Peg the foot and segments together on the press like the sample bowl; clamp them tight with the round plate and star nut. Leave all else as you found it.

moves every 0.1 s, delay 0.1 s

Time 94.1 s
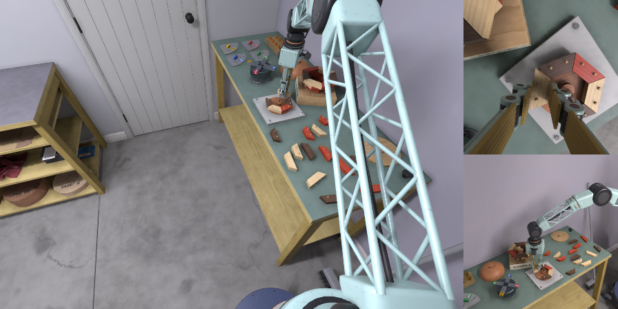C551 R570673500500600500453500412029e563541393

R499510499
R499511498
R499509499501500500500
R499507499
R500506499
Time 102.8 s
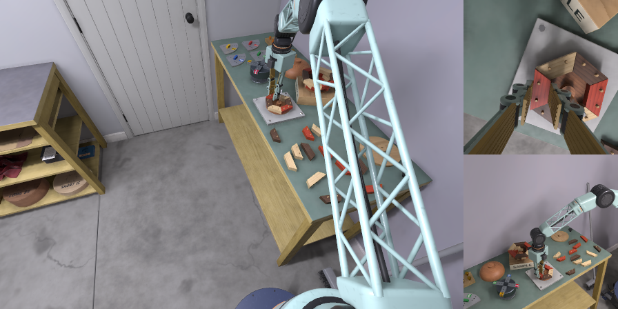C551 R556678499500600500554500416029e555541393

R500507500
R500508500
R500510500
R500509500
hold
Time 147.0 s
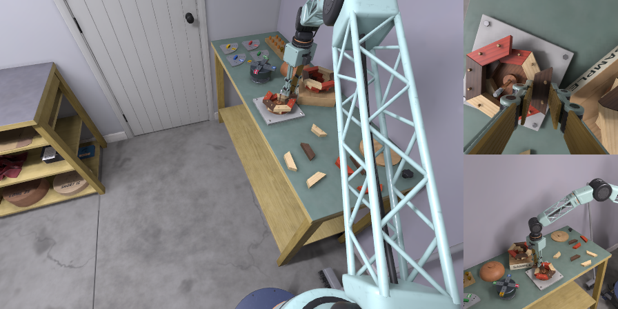C551 R577672496500600500584501554029e567536391

R499507500
R500506500
R500507500
R500509500
R500510500
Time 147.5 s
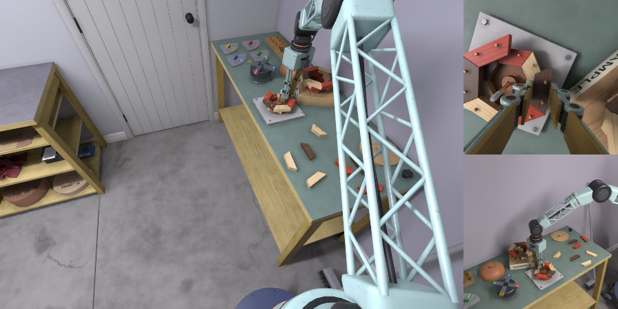C551 R577675496500600500584500554029e567538392

R500509500
hold
hold
R500504500
R500501500500499500510
R500500500500499500505
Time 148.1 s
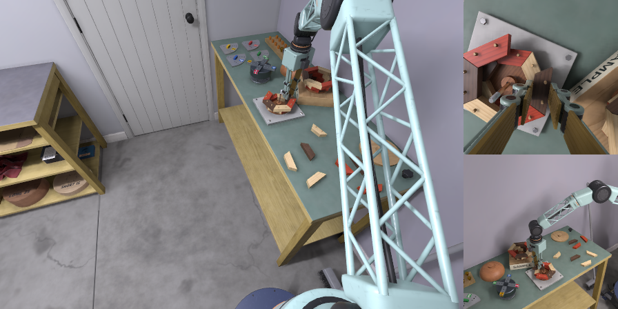C551 R577675496500600500584500554029e567538392

hold
hold
R500499500
R500493500
R500486500
R501477499
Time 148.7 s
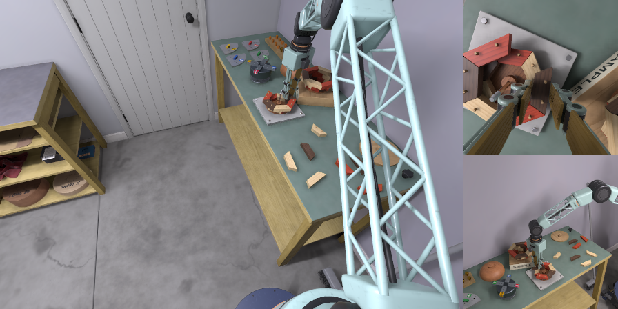C551 R577674496500600500584500554034e567537391

R503472496
R508479486
R514492474500500500506
R522499461
R528499450
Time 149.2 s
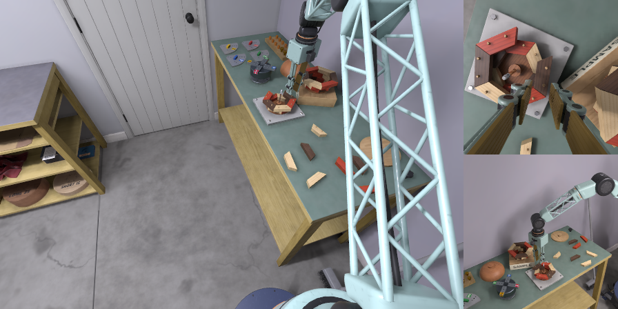C551 R581664488500600501584499554036e571520383

R532500445499499500500
R532503444
R532512444
R531521446498499500500
R527528453
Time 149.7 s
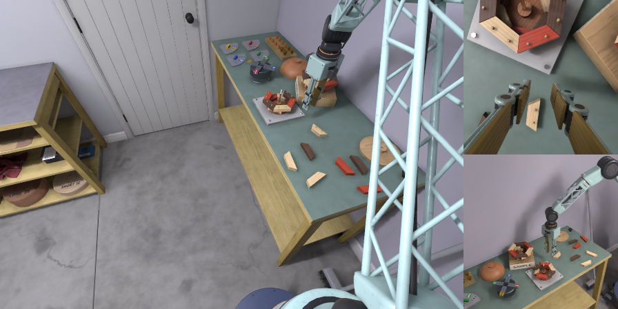C551 R597666461500600502583499555040e580504372

R522528462
R513521476
R506512489
R502504496
hold
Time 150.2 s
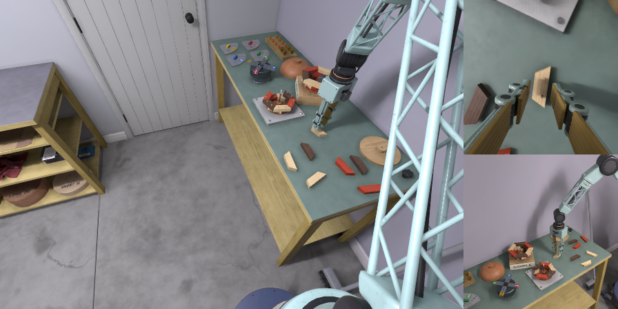C551 R607679443500600501583500556040e588503370

hold
R499500500499500500500
hold
hold
R500501500
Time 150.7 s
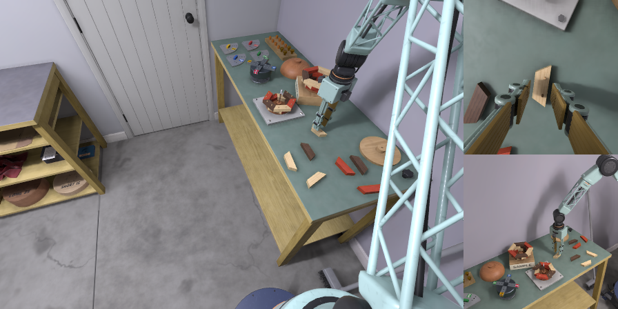C551 R607679443500600500583500556040e588503370

R500504500
R500509500
R500514500
R500516500
R500515500
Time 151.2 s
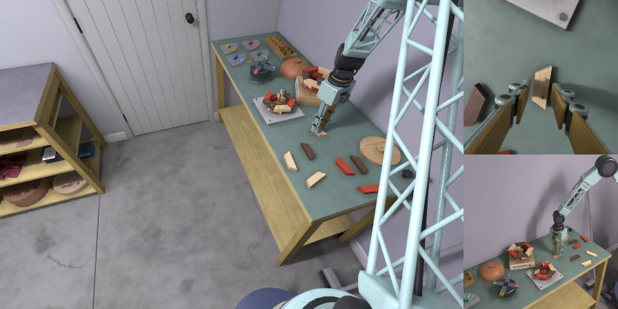C551 R607683443500600500583500556040e588507372

R500510500
R500505500500500500480
hold
hold
hold
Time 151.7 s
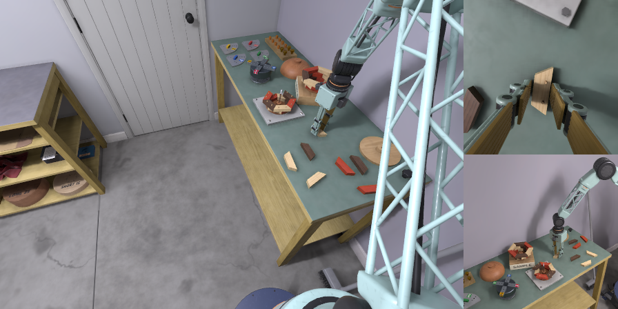C551 R607687443500600499583501556031e589509374

hold
hold
hold
R500496500
R500491500
R500482500
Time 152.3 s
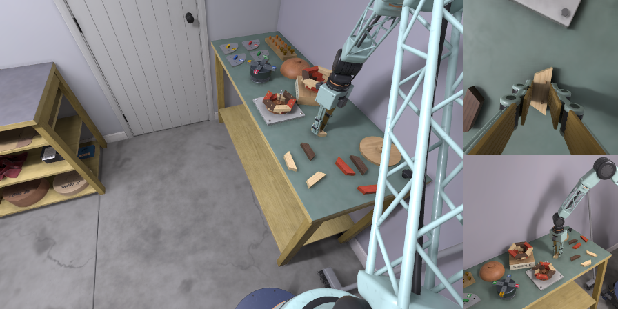C551 R607686443500600500583500556029e589509373

R499475502500499500500
R496471505500497500500
R492471511499495500500
R484471523499489500500
R475471536499483500500
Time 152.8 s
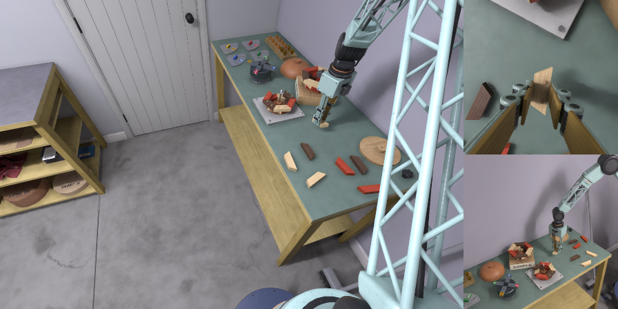C551 R604672447500600500579500561029e586501369

R468471545500480500500
R464471550501477500500
R463472552501476500500
R463473552501476501500
R463476552502476501500
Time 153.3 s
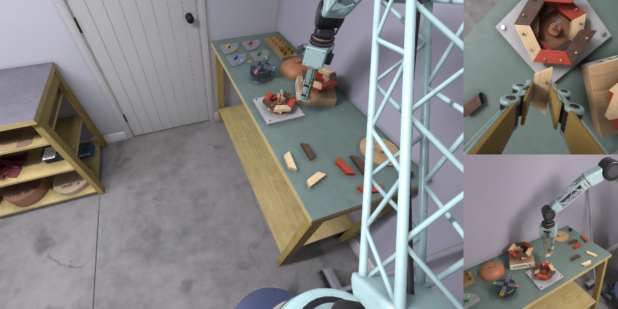C551 R584654475500600498543502590029e571508376

R464482551502476501500
R465495551502476501500
R466509548502478501500
R472523540503482501500
R479532529503487501500
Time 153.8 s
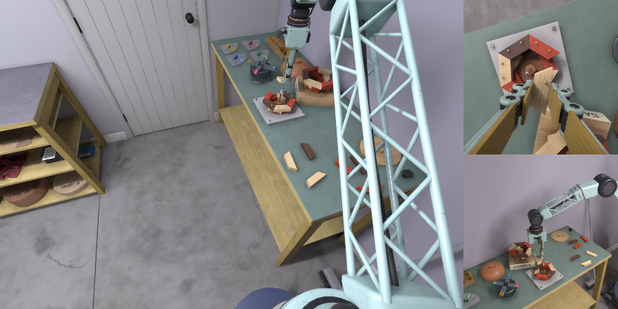C551 R567651498500600497506503600029e562526387

R489538517503492501500
R496537508
R499527502502499500500
R500514500
R500506500
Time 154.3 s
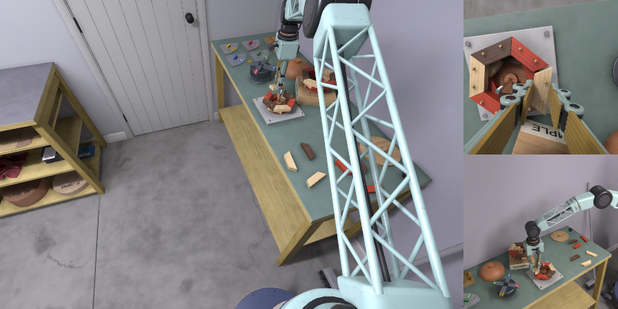C551 R562667505500600499495501600029e559543394

hold
R500501500
hold
hold
hold
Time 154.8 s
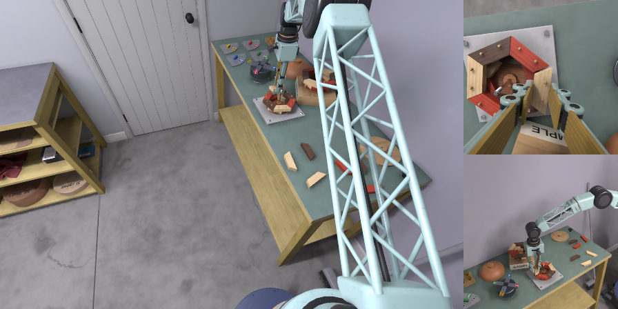C551 R562669505500600500495500600029e559543394

R501503499
R501506499
R501509498
R500510497
R500509498
R500507500
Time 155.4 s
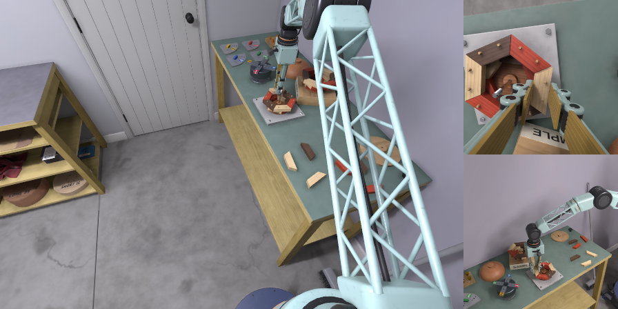C551 R563673504500600499495501600029e559545394

R500507500
R500507500
R500508500
R500510500
hold
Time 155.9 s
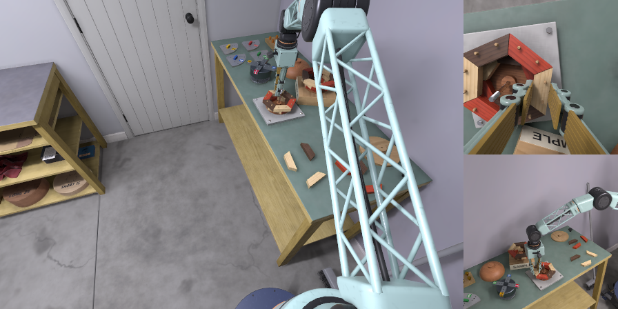C551 R563675504500600499495501600029e559547395

hold
R500504500
R500501500501500500510
R500500500501500500505
hold
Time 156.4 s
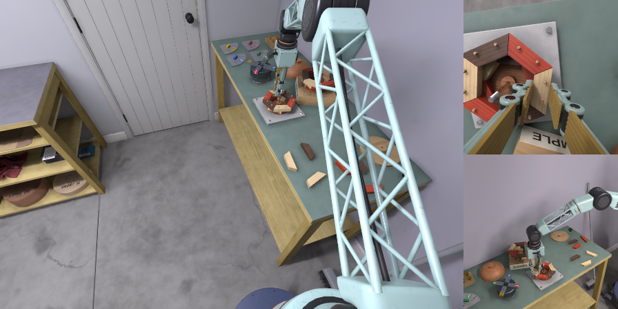C551 R563675504500600500495500600035e559546395

hold
hold
hold
R500499500
R500494500
R500486500
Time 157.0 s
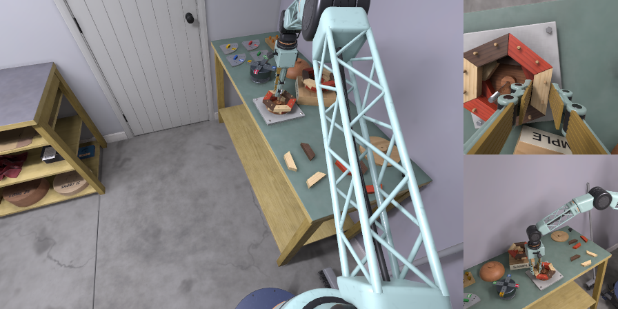C551 R563675504500600500495500600034e559545395

R500471500
R500458499499500500506
R502453494499501500500
R506457488499503500500
R513469476499507500500
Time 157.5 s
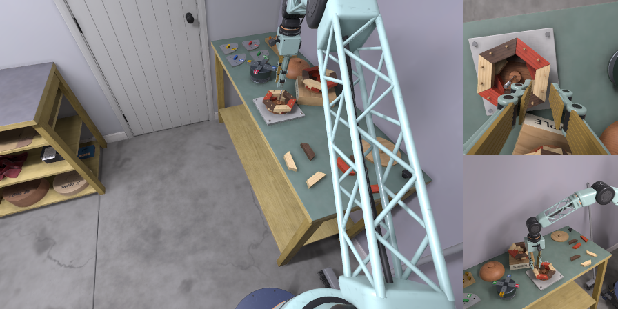C551 R563658503501600500496500600037e559535391

R520483463499511500500
R525494453499514500500
R527497449499515501500
R527499447499515501500
R528499447498516500500
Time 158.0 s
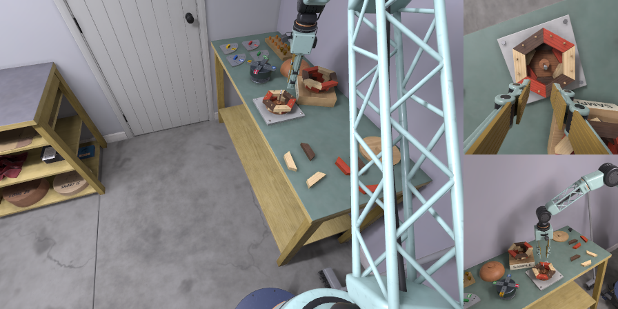C551 R574649482500600501517499599040e565509377

R527499447497516500500
R528500447497515500500
R528500447497515500500
R528501447497516500500
R528505447497516500500
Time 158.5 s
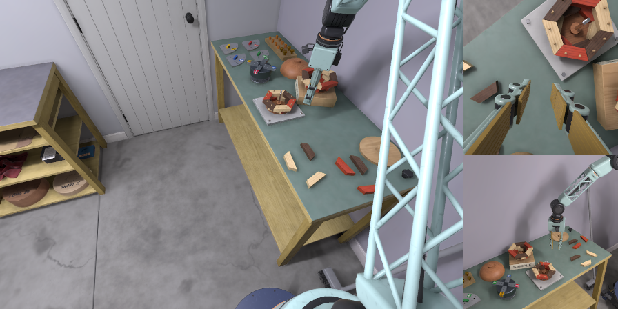C551 R591649450500600502548499588040e576486359

R528511447498515500500
R528519448498515499500
R528526447497515499500
R527529447497515500500
R528530447498516500500
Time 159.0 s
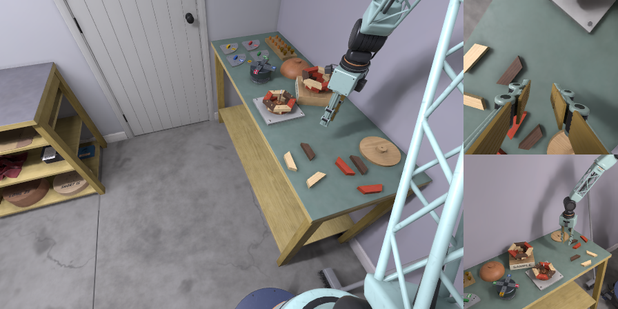C551 R606659420500600501572499570040e588480350

R528530447498516500500
R526530449498515499500
R523528456498512499500
R518525465499510499500
R511519478498507499500
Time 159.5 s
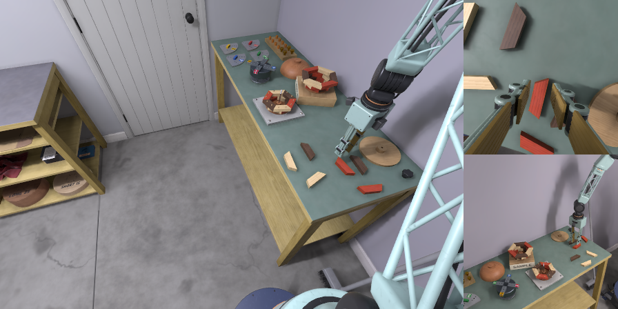C551 R620674393499600501588500547040e602483348

R505510489
hold
R501501500499500500500
hold
hold
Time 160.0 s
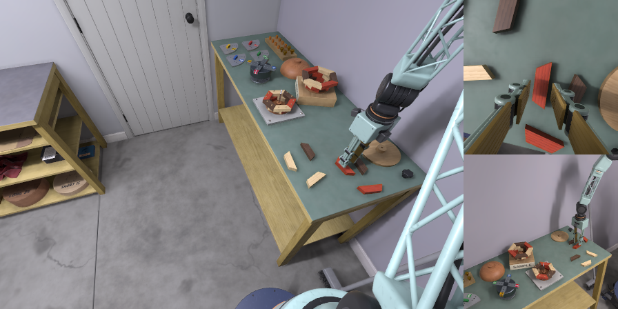C551 R622679389499600500590501543040e604485348

R500501500500500499500
R500504500
R500509500
R500514500
R500516500
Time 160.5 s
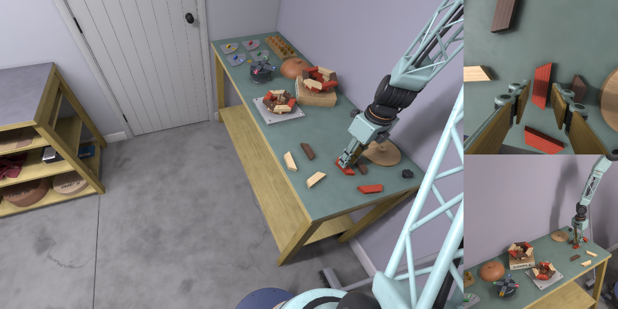C551 R622681389500600500590500543040e604486350

R500515500
R500510500
R500505500500500500480
hold
R500500500
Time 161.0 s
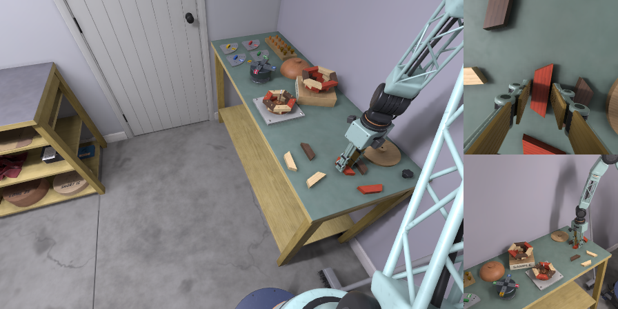C551 R622687389500600499590500543039e606491354

hold
hold
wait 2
R500497500
R500492500
R500484500
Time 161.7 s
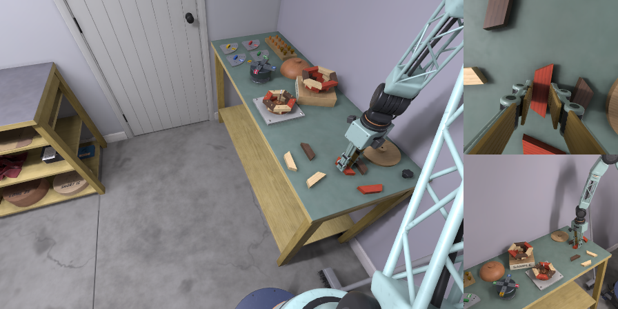C551 R622687389500600500590500543029e606491353

R500478501
R498474506500501500500
R495473513
R489473527500503500500
R484475540499505500500
